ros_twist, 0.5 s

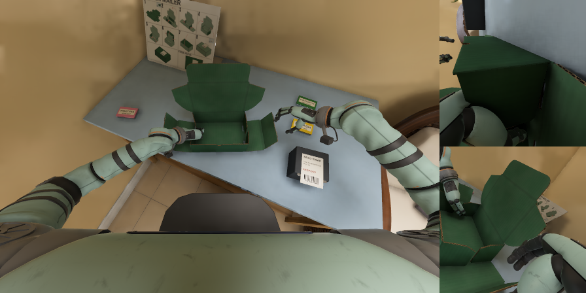R 425 -232 885, 4 32 -95, 75 61 24, 46, tips 13 10 105, 18 69 106, 4 69 105. L 468 101 771, 70 1 -72, -1 100 0, 0, tips 14 -34 103, 18 -43 105, 3 -41 105. Base. Head 0 57. Camera 126 -1 1339, 42 0 -91, 0 -100 0

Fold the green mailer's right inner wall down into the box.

right_twist: {linear: {x: -0.002, y: -0.054, z: -0.067}, angular: {x: 0.22, y: 0.24, z: -0.60}}
right_gripper: {position: 0.046}
right_thumb: {thumb_x: 0.000, thumb_y: 0.000, thumb_z: 0.000}
right_index: {index_x: 0.000, index_y: 0.000, index_z: 0.000}
right_middle: {middle_x: 0.000, middle_y: 0.000, middle_z: 0.000}
left_twist: {linear: {x: 0.000, y: 0.000, z: 0.000}, angular: {x: 0.00, y: 0.00, z: 0.00}}
left_gripper: {position: 0.000}
left_thumb: {thumb_x: -0.001, thumb_y: 0.002, thumb_z: 0.002}
left_index: {index_x: 0.000, index_y: 0.000, index_z: -0.002}
left_middle: {middle_x: 0.000, middle_y: 0.000, middle_z: 0.000}
cmd_vel: {linear: {x: 0.000, y: 0.000}, angular: {z: 0.000}}
head: {pan: 0.00, tilt: 0.00}
